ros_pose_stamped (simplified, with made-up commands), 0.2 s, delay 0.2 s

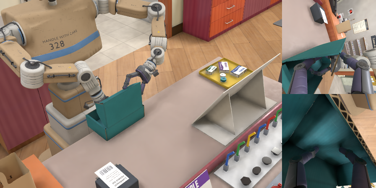R 441 -26 819, 24 26 -94, -72 69 0, 55, tips 0 -36 147, 0 36 147. L 490 49 967, 18 -93 -33, -27 -37 89, 47, tips 0 38 146, 0 -26 145. Base. Camera 1440 -684 1846, -61 52 -60, 67 74 -5
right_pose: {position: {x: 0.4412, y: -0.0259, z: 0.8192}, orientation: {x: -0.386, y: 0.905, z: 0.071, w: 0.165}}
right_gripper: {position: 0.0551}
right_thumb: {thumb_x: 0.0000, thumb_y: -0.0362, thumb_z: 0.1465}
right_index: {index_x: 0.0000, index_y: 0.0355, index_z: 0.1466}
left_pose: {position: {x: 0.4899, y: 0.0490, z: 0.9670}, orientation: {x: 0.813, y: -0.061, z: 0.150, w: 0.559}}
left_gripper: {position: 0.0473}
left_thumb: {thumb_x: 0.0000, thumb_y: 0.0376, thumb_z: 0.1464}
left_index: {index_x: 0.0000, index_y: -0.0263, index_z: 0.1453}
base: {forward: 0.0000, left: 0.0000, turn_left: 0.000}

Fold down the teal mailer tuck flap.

right_pose: {position: {x: 0.4395, y: -0.0284, z: 0.8058}, orientation: {x: -0.390, y: 0.905, z: 0.067, w: 0.159}}
right_gripper: {position: 0.0403}
right_thumb: {thumb_x: 0.0000, thumb_y: -0.0336, thumb_z: 0.1465}
right_index: {index_x: 0.0000, index_y: 0.0323, index_z: 0.1476}
left_pose: {position: {x: 0.4777, y: 0.0586, z: 0.9933}, orientation: {x: 0.820, y: -0.018, z: 0.118, w: 0.560}}
left_gripper: {position: 0.0468}
left_thumb: {thumb_x: 0.0000, thumb_y: 0.0316, thumb_z: 0.1458}
left_index: {index_x: 0.0000, index_y: -0.0319, index_z: 0.1467}
base: {forward: 0.0000, left: 0.0001, turn_left: 0.000}
